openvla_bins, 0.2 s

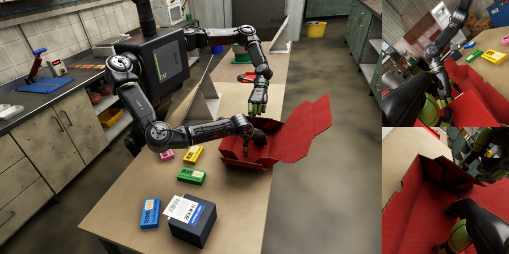R 270 94 973, 16 81 56, 69 -50 53, 75, tips 14 -1 124, 20 86 125, 4 90 125, -13 92 122, -28 93 108. L 271 -36 969, -1 96 29, 43 -26 87, 27, tips 16 -17 106, 16 -76 107, 6 -43 75, -10 -40 66, -22 -39 59. Base. Camera 1455, -14 -82 -56

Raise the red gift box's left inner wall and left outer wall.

128 128 128 128 128 128 188 128 128 128 128 128 128 128 128 128 128 128 128 128 128 128 132 117 133 128 128 128 71 128 128 128 128 128 128 128 128 128 128 128 128 128 128 128 128 128 128
